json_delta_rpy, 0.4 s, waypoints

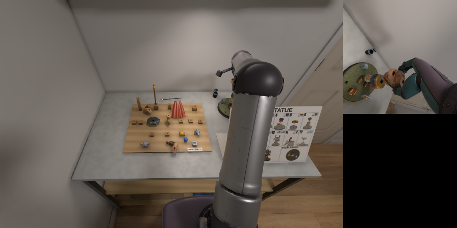R 727 -253 243, 1 -50 -86, 100 1 1, 37, tips 15 20 124, 23 71 126, 7 72 125, -10 43 56, -22 42 51. Base. Camera 22 150 759, 66 -2 -75, -3 -100 0

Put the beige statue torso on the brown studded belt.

{"arm": {"position": {"x": 1.2, "y": -26.0, "z": -12.0}, "rotation": {"roll": -0.5, "pitch": -0.4, "yaw": 0.1}, "grip": 0.23, "thumb": {"thumb_x": 1.6, "thumb_y": 25.2, "thumb_z": -6.8}, "index": {"index_x": -1.5, "index_y": -13.5, "index_z": -3.2}, "middle": {"middle_x": -0.7, "middle_y": -12.8, "middle_z": -4.1}, "ring": {"ring_x": -0.3, "ring_y": -0.6, "ring_z": 0.1}, "little": {"little_x": 0.5, "little_y": -0.4, "little_z": 0.0}}, "base": {"forward": 0.0, "left": 0.5, "turn_left": 0.0}}
